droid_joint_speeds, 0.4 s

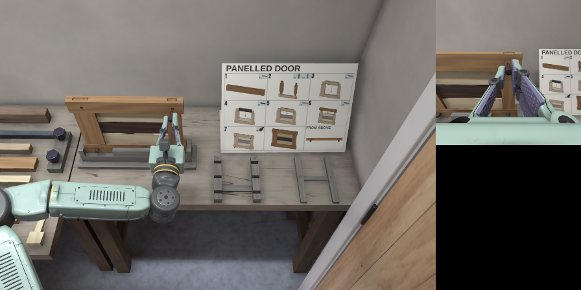R joints -29 107 95 126 -11 -86 76, 786 -262 261, 98 -18 0, -18 -98 0, 11. Torso joints 618. Base. Camera 105 -246 1078, 58 -13 -81, -18 -98 2

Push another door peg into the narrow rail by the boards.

[0.01, -0.03, 0.04, -0.10, 0.08, 0.09, -0.02, 1.00, 0.000, 0.000, 0.000, 0.000]
